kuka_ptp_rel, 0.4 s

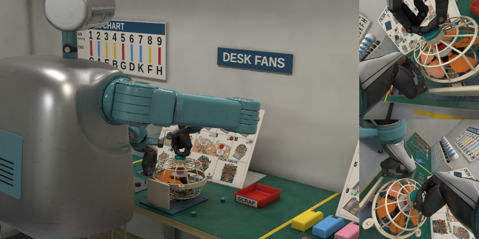R joints 84 24 -90 88 88 -48 -14, 493 9 949, 0 1 -100, 26 97 1, 0, tips 18 40 105, 20 49 106, 7 45 63. L joints 60 21 -83 115 21 -112 108, 419 81 887, 0 0 -100, -88 -47 0, 3, tips 18 -33 107, 18 -59 108, 7 -43 73. Torso joints 333. Base. Camera -754 -1112 1478, 72 65 -23, 67 -74 1

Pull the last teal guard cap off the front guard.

R: PTP_REL {A1 0.03, A2 0.08, A3 -0.04, A4 0.23, A5 -0.14, A6 0.04, A7 0.20}
L: PTP_REL {A1 0.66, A2 -0.21, A3 1.08, A4 0.96, A5 0.88, A6 -1.50, A7 -0.45}
L: GRIP(0.0)
L: SET_thumb({thumb_x 1.2, thumb_y -10.6, thumb_z -6.1})
L: SET_index({index_x 2.4, index_y 10.7, index_z -6.9})
L: SET_middle({middle_x 0.1, middle_y -0.1, middle_z -3.6})
